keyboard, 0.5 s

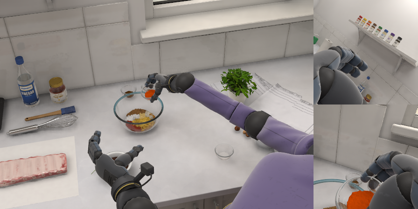R -60 1006 1278, -54 84 10, -16 -22 96, 56, tips 16 3 106, 26 75 107, 7 75 107. L -118 703 700, 19 14 97, 96 16 -22, 83, tips 17 11 104, 26 -92 107, 7 -92 107. Camera 2063, -2 64 77, 100 4 0

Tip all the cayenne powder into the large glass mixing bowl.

R> a1 r1 w1 i5 q4 l6 x15
